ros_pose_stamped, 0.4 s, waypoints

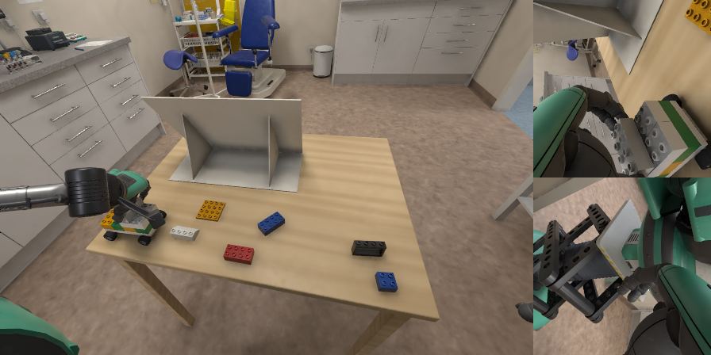R 270 -160 240, 5 47 -88, -99 11 0, 76, tips 15 1 124, 24 92 125, 6 92 125, -10 40 66, -21 39 60. L 387 488 92, -9 55 -83, -99 -15 1, 58, tips 15 -9 124, 23 -82 125, 6 -82 125, -10 -43 56, -22 -41 51. Base. Head 20 32. Camera 173 30 490, 68 29 -68, 34 -94 -7
right_pose: {position: {x: 0.2696, y: -0.1601, z: 0.2396}, orientation: {x: -0.647, y: 0.721, z: 0.163, w: 0.184}}
right_gripper: {position: 0.0758}
right_thumb: {thumb_x: 0.0145, thumb_y: 0.0011, thumb_z: 0.1239}
right_index: {index_x: 0.0238, index_y: 0.0921, index_z: 0.1252}
right_middle: {middle_x: 0.0061, middle_y: 0.0917, middle_z: 0.1252}
right_ring: {ring_x: -0.0095, ring_y: 0.0401, ring_z: 0.0663}
right_little: {little_x: -0.0215, little_y: 0.0393, little_z: 0.0596}
left_pose: {position: {x: 0.3870, y: 0.4878, z: 0.0920}, orientation: {x: -0.724, y: 0.624, z: 0.225, w: 0.189}}
left_gripper: {position: 0.0576}
left_thumb: {thumb_x: 0.0146, thumb_y: -0.0092, thumb_z: 0.1242}
left_index: {index_x: 0.0234, index_y: -0.0819, index_z: 0.1252}
left_middle: {middle_x: 0.0057, middle_y: -0.0817, middle_z: 0.1250}
left_ring: {ring_x: -0.0101, ring_y: -0.0432, ring_z: 0.0557}
left_little: {little_x: -0.0218, little_y: -0.0414, little_z: 0.0508}
base: {forward: 0.0000, left: 0.0000, turn_left: 0.000}
head: {pan: 0.349, tilt: 0.550}

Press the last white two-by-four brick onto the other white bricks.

right_pose: {position: {x: 0.2703, y: -0.1594, z: 0.2397}, orientation: {x: -0.647, y: 0.721, z: 0.163, w: 0.184}}
right_gripper: {position: 0.0760}
right_thumb: {thumb_x: 0.0146, thumb_y: 0.0012, thumb_z: 0.1239}
right_index: {index_x: 0.0239, index_y: 0.0923, index_z: 0.1252}
right_middle: {middle_x: 0.0061, middle_y: 0.0924, middle_z: 0.1251}
right_ring: {ring_x: -0.0095, ring_y: 0.0401, ring_z: 0.0664}
right_little: {little_x: -0.0214, little_y: 0.0396, little_z: 0.0589}
left_pose: {position: {x: 0.3866, y: 0.4844, z: 0.0740}, orientation: {x: -0.723, y: 0.626, z: 0.225, w: 0.186}}
left_gripper: {position: 0.0428}
left_thumb: {thumb_x: 0.0176, thumb_y: -0.0432, thumb_z: 0.1182}
left_index: {index_x: 0.0224, index_y: -0.0659, index_z: 0.1232}
left_middle: {middle_x: 0.0063, middle_y: -0.0667, middle_z: 0.1211}
left_ring: {ring_x: -0.0102, ring_y: -0.0435, ring_z: 0.0556}
left_little: {little_x: -0.0214, little_y: -0.0413, little_z: 0.0508}
base: {forward: 0.0000, left: -0.0001, turn_left: 0.000}
head: {pan: 0.347, tilt: 0.552}
